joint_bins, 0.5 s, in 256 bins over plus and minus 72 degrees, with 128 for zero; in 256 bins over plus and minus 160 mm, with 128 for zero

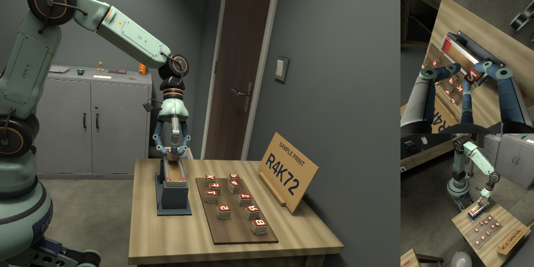R joints -12 3 106 -37 68 -67, 421 -51 121, 6 -52 -85, -8 85 -52, 32, tips 0 -23 146, 21 12 147, -22 12 147. Torso joints 118. Base. Camera 385 -788 458, 14 93 -35, 99 -10 12

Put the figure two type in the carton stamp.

128 130 129 127 126 130 31 128 128 128 127 127 127 129 128 127 128 128 128 128
